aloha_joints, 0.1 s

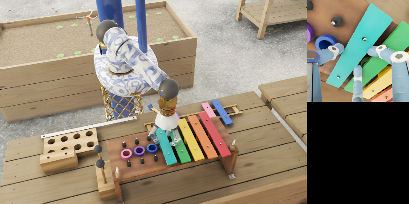R joints 17 53 47 77 -43 67 -55, 615 85 192, 3 -4 -100, -1 100 -4, 48, tips 0 -38 147, 25 14 145, -26 14 146. Torso joints 540. Base. Camera 1298 -126 1040, -72 17 -67, 26 97 -3
[0.305, 0.922, 0.828, 1.350, -0.743, 1.162, -0.966, 0.34, 0.000, -0.038, 0.147, 0.025, 0.014, 0.145, -0.026, 0.014, 0.146, 0.540, 0.000, 0.000, 0.000]

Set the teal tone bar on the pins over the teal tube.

[0.304, 0.918, 0.829, 1.349, -0.742, 1.166, -0.966, 0.36, 0.000, -0.037, 0.147, 0.028, 0.016, 0.146, -0.028, 0.016, 0.146, 0.540, 0.000, 0.000, 0.000]
